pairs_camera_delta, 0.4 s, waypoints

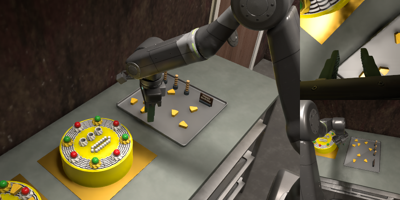R -3 43 1039, -4 77 64, -19 -63 75, 37. Base. Camera 813, 3 -77 -64

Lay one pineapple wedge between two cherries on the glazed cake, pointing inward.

position x=+85 y=-26 z=+117 rotation rx=-0.6 ry=+20.9 rz=+17.1
